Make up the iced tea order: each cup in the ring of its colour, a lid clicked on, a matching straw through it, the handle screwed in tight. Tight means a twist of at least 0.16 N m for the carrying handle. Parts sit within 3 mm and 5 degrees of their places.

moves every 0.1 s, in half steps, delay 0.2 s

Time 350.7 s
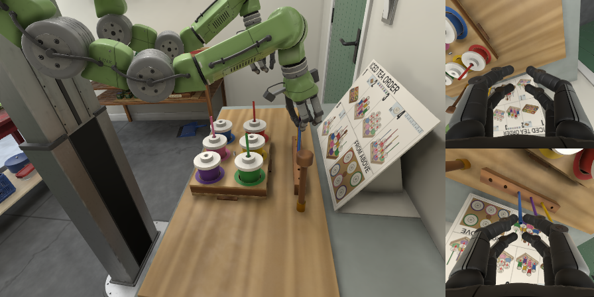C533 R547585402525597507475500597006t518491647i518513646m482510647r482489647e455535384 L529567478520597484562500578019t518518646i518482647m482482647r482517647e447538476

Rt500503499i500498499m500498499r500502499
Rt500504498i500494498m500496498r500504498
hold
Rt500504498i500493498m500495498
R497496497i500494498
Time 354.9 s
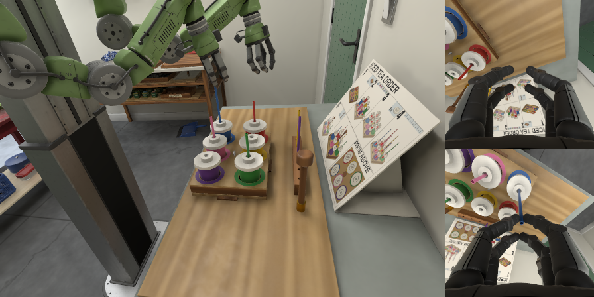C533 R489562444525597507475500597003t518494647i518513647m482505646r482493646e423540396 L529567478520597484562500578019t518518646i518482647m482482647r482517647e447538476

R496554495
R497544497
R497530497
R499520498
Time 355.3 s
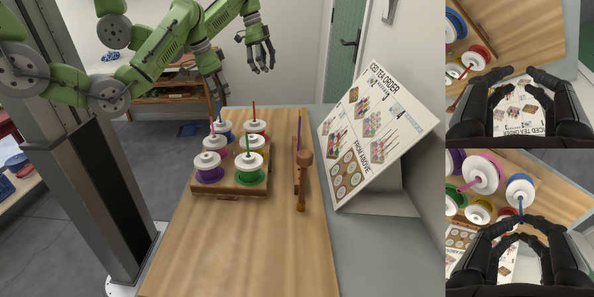C533 R489575443525597507475500597003t518494647i518513647m482505646r482493646e420547393 L529567478520597484562500578019t518518646i518482647m482482647r482517647e447538476

R497510499
R497504499
hold
hold
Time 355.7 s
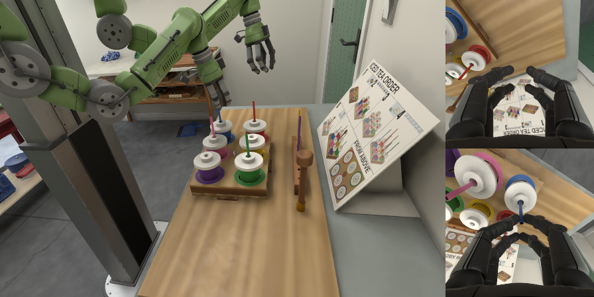C533 R489580443525597507475500597003t518494647i518513647m482505646r482493646e419549392 L529567478520597484562500578019t518518646i518482647m482482647r482517647e447538476

hold
Rt500502499i500497499m500498499r500502499
Rt500501500i500499500m500499500r500501500
Rt500499500i500501500m500501500r500499500
Rt500498500i500502500m500502500r500498500
Rt500498500i500503500m500503500r500497500
Rt500497500i500503500m500503500r500497500
Rt500491500i500508500m500509500r500492500
Ri500506500m500509500
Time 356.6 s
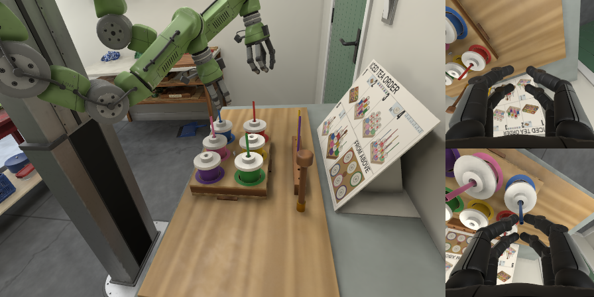C533 R489581443525597507475500597007t518491647i518515647m482508647r482491647e419550392 L529567478520597484562500578019t518518646i518482647m482482647r482517647e447538476

R497494497t500494499i500502500
R497488497i500498499
R499474498i500497500
R505464496
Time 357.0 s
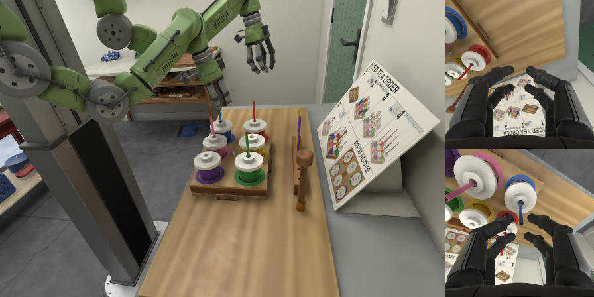C533 R489580443525597507475500597022t518483647i518521647m482516647r482484646e419549392 L529567478520597484562500578019t518518646i518482647m482482647r482517647e447538476

R529462482
R559468467i500499500
R590476451
R609486440
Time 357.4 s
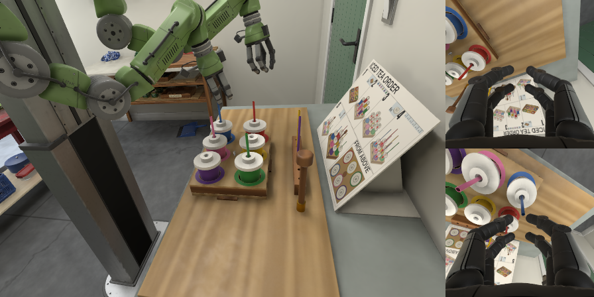C533 R491574442525597507475500597020t518482646i518518647m482517647r482483647e421547393 L529567478520597484562500578019t518518646i518482647m482482647r482517647e447538476

R619494433
R619498433
R617500434
R615502435
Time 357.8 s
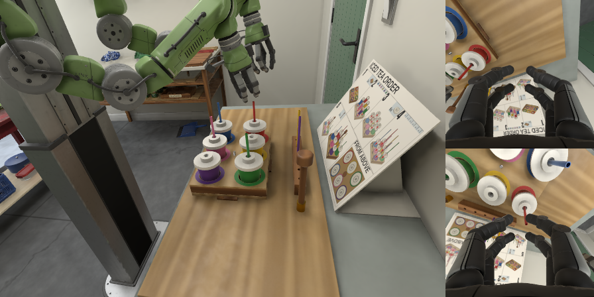C533 R513571430524597507475500597020t518482646i518518647m482517647r482483647e435542394 L529567478520597484562500578019t518518646i518482647m482482647r482517647e447538476

R612510436
R601522441
R570538460
R536548477
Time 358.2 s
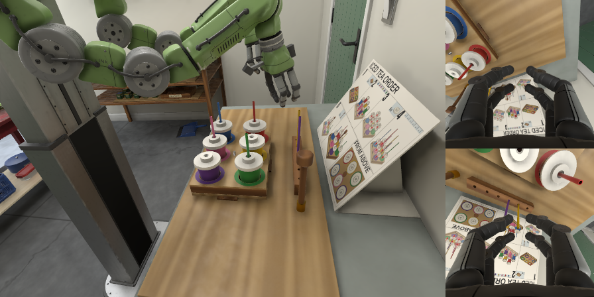C533 R538572417524597507474500597020t518482646i518518647m482517647r482483647e452533391 L529567478520597484562500578019t518518646i518482647m482482647r482517647e447538476

R509542491
R497530499
hold
R496504500
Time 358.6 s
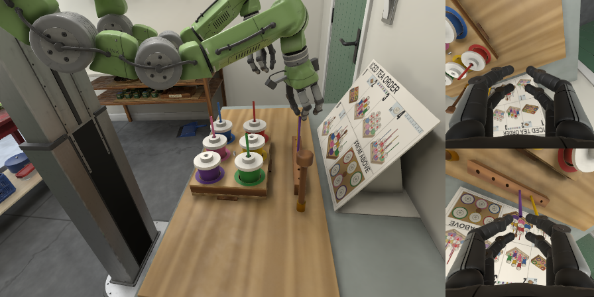C533 R549581411524597507475500597020t518482646i518518647m482517647r482483647e459530389 L529567478520597484562500578019t518518646i518482647m482482647r482517647e447538476

hold
hold
hold
R497498499
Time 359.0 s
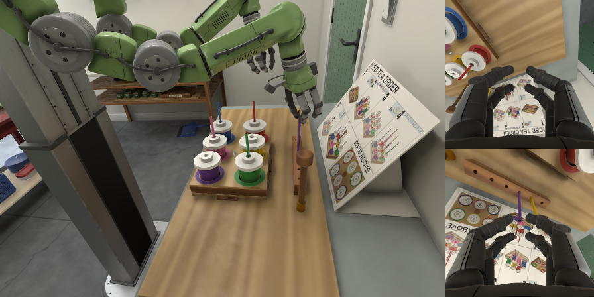C533 R549583411525597507475500597020t518482646i518518647m482517647r482483647e458531389 L529567479520597484562500578019t518518646i518482647m482482647r482517647e447538476

R497498499
hold
hold
R497502499t500502500i500496500m500497500r500503500
R497504499t500504500i500494500m500495500r500505500
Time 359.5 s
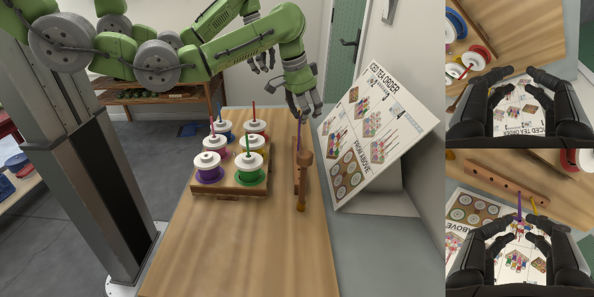C533 R549583411525597507475500597020t518482646i518518647m482517647r482483647e458531389 L529567478520597484562500578019t518518646i518482647m482482647r482517647e447538476

R496504500t500504500i500494500m500495500
R497502499t500504500i500494500m500494500r500505500
Rt500504500i500494500m500494500r500505500
Rt500504500i500494500m500494500r500505500
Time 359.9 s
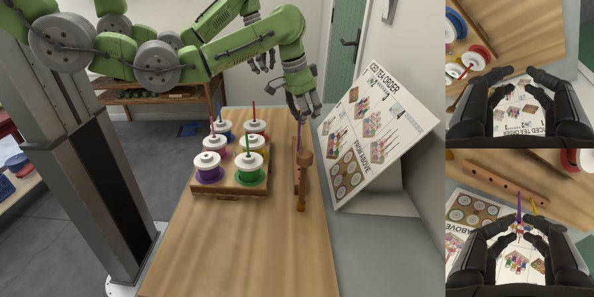C533 R549584412525597507475500597010t518486646i518512647m482513647r482487647e458532389 L529567478520597484562500578019t518518646i518482647m482482647r482517647e447538476

Rt500504500i500494499m500494500r500505500
Rt500499500i500499499r500505500
Rt500503498i500493497m500496498r500504498
Ri500494497
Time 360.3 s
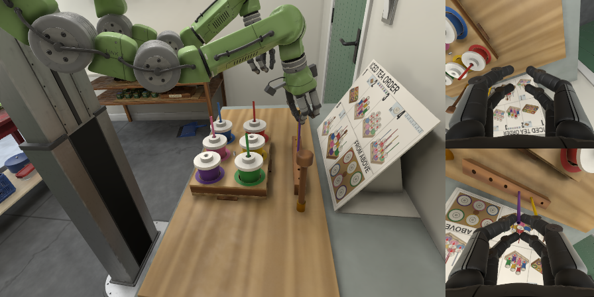C533 R549584412525597507475500597004t518489647i518508648m482507647r482492647e458532389 L529567478520597484562500578019t518518646i518482647m482482647r482517647e447538476

Rt500505499i500493498m500496498r500504498
R497496499i500494498m500496498
R496480500
R496458500
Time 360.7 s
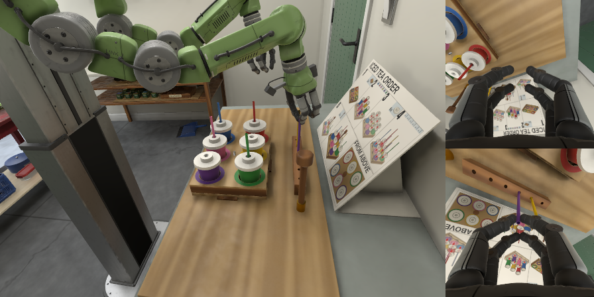C533 R549585412525597507475500597003t518489647i518508647m482506647r482493646e458532389 L529567478520597484562500578019t518518646i518482647m482482647r482517647e447538476

R495428498
R487410495
R467410491
R445424485
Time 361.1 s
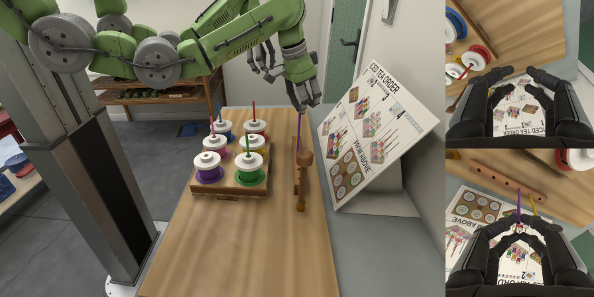C533 R548574412525596507475500597003t518489647i518508647m482506646r482493646e458530389 L529567478520597484562500578019t518518646i518482647m482482647r482517647e447538476

R418436480
R396448474
R379462471
R372472470
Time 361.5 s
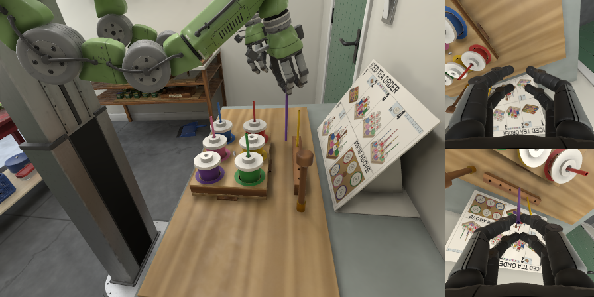C533 R535558409526596507475500597003t518489647i518508647m482506646r482493646e453531388 L529567479520597484562501578019t518518646i518482647m482482647r482517647e447538476

R371482468
R371488468
R371494468
R374498469
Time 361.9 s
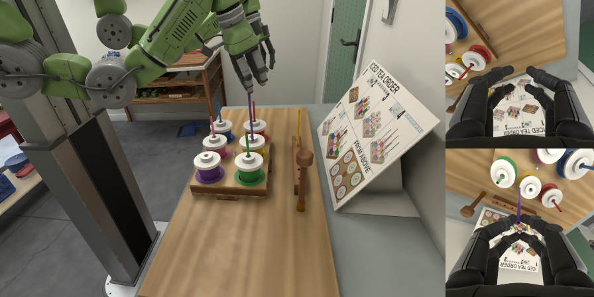C533 R509553402527596507475500597003t518489647i518508647m482506646r482493646e434536383 L529567478520597484562501578019t518518646i518482647m482482647r482517647e447538476

R389500473
R410500479
R441502485
R465502491
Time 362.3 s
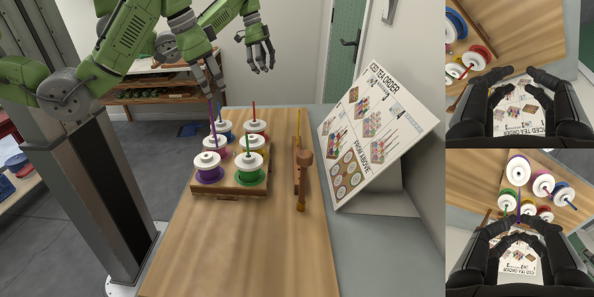C533 R485552396527596507475500597003t518489647i518508647m482506646r482493646e411538377 L529567478520597484562500578019t518518646i518482647m482482647r482517647e447538476

R483502497
R493502499
hold
hold
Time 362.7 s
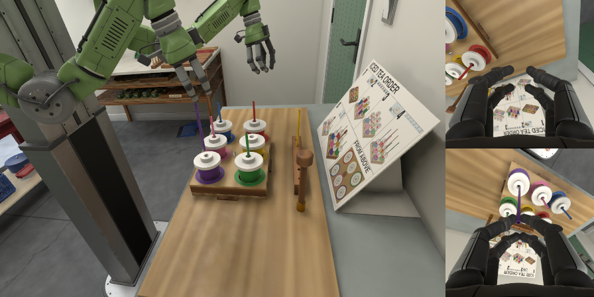C533 R479552395525596507475500597003t518489647i518508647m482506646r482493646e403537375 L529567478520597484562500578019t518518646i518482647m482482647r482517647e447538476

hold
hold
hold
hold
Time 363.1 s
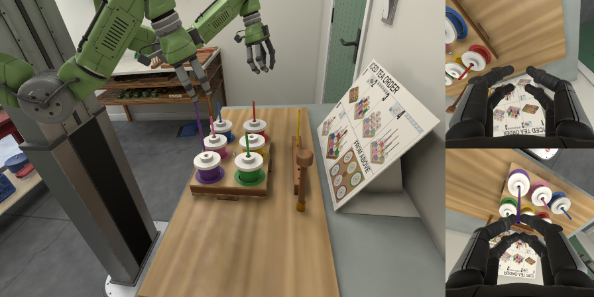C533 R479552395525597507475500597003t518489647i518508647m482506646r482493646e403537375 L529567478520597484562500578019t518518646i518482647m482482647r482517647e447538476

R498502496
R498508496
R498512496
R499514498e497508497
R499516498e492504497
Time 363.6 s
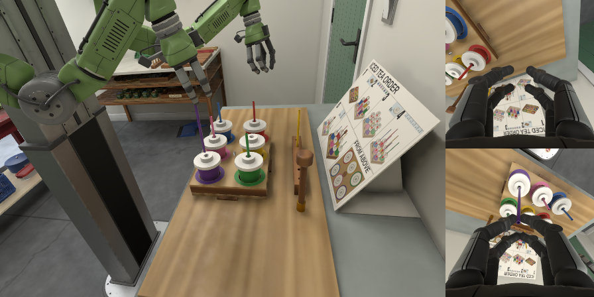C533 R479553394525597507475500597003t518489647i518508647m482506646r482493646e403538375 L529567478520597484562500578019t518518646i518482647m482482647r482517647e447538476

R497520499e488506499
R497524499e488510499
R497530499e488514497
R496542502
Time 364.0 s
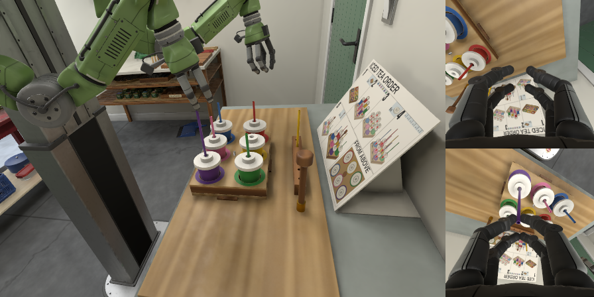C533 R479557394525597507475500597003t518489647i518508647m482506646r482493646e401539375 L529567478520597484562500578019t518518646i518482647m482482647r482517647e447538476

R496556502
R496562502
R496562502e478526495
R496554502
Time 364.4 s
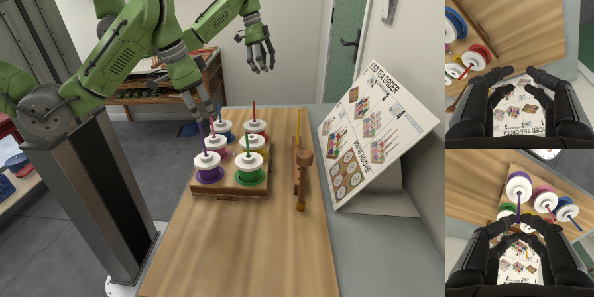C533 R479568395525597507475500597003t518489647i518508647m482506646r482493646e399544374 L529567478520597484562500578019t518518646i518482647m482482647r482517647e447538476

R496546500
R498530501
R497520499
R497510499
